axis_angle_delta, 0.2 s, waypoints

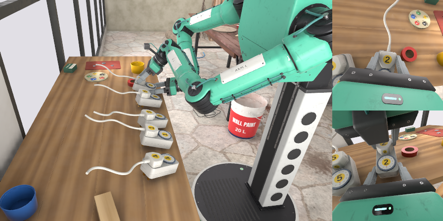R 489 -267 28, 95 -20 -22, -21 -98 0, 59. L 547 -279 80, 66 -14 -73, -21 -98 0, 49. Base. Camera 632 829 572, -17 -84 -52, -98 17 5

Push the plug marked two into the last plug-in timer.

right position: -0.1 0.0 0.0; rotation: -0.77 -0.52 -0.38 0.3; gripper: 4.9
left position: -0.2 0.0 0.2; rotation: 0.58 0.81 -0.06 0.6; gripper: 3.9
base: 0.0 0.0 0.0
